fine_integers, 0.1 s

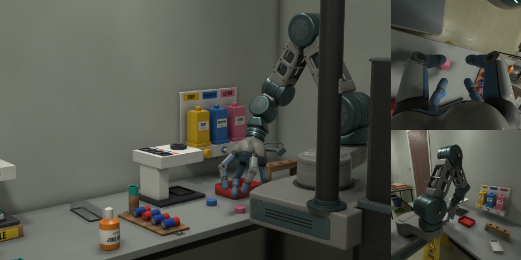R 332 19 69, -13 53 -84, 55 74 39, 66, tips 0 -43 158, 42 0 157, 0 43 157, -43 0 158. Base. Camera -803 1274 528, 71 -68 -16, -69 -72 -1
33208,1866,6850,-7579,-26641,-7207,6610,0,-4258,15763,4244,0,15745,0,4252,15744,-4259,0,15760,0,0,0

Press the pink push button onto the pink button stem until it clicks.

33059,3109,4955,-7697,-26703,-7176,6648,0,-4327,15791,4253,0,15753,0,4262,15753,-4291,0,15767,7,0,4
